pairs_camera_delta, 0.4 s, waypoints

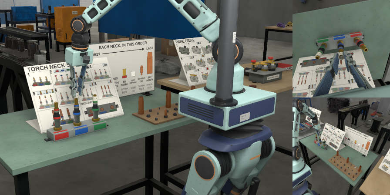R -287 -28 1540, -14 90 41, -72 19 -67, 19. Base. Camera 586, 0 -96 -28

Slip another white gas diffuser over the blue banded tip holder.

position x=-1 y=+4 z=+2 grip=-19 | base forward=+0 left=+0 turn_left=+0.0
